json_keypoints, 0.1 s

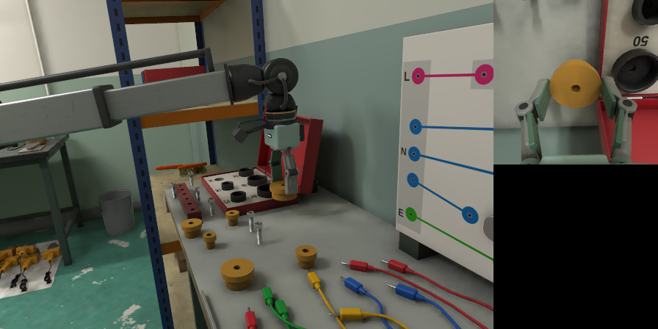R 903 -232 71, 0 0 -100, 1 100 0, 61. Camera 611 -871 310, 30 92 -26, 94 -33 -8
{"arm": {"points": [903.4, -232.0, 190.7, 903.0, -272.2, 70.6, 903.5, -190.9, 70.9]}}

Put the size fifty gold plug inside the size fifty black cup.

{"arm": {"points": [905.7, -171.8, 205.5, 905.2, -207.1, 85.4, 905.7, -135.5, 85.7]}}
